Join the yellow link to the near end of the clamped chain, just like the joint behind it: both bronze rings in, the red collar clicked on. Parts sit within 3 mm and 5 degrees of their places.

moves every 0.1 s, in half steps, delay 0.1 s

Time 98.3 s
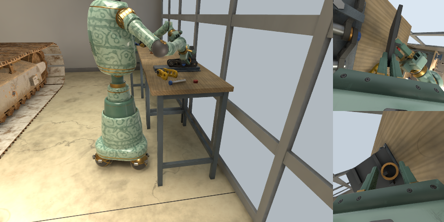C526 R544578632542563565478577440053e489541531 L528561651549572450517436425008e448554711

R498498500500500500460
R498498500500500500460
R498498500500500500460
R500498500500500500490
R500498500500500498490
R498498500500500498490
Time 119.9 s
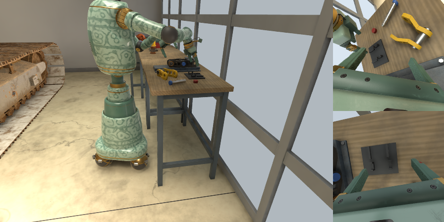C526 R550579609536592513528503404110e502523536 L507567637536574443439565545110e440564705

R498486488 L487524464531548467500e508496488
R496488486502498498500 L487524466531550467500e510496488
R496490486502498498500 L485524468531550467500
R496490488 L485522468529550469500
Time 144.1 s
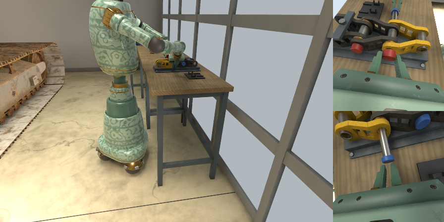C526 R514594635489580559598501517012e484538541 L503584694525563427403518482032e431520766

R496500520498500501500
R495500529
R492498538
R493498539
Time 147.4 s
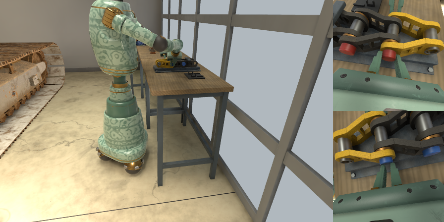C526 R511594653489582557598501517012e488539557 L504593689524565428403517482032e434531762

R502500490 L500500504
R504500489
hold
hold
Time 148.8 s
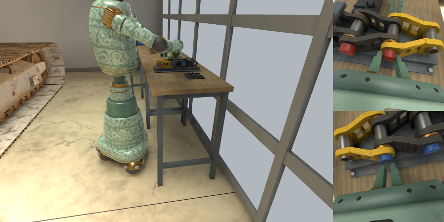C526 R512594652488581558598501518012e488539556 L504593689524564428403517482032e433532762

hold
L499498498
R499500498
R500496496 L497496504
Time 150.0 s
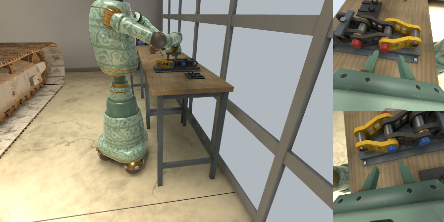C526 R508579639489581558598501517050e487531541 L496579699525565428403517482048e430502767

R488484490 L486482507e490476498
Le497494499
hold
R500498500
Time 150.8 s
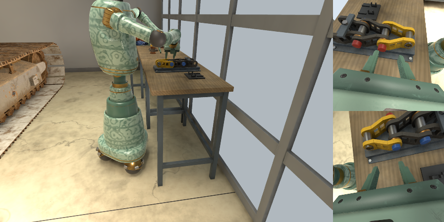C526 R506575637488581558598501518050e486529538 L493575701524565428403517482048e429495767

hold
hold
hold
hold
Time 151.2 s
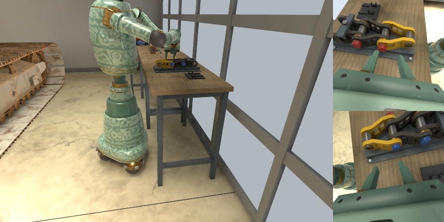C526 R506575637488581558598502518050e486529538 L493575701524565428403517482048e429495767

hold
hold
hold
hold
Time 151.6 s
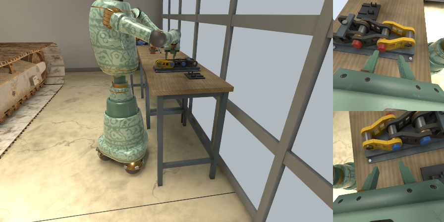C526 R506575637488581558598502518050e486529538 L493575701524565428403517482048e429495767

done
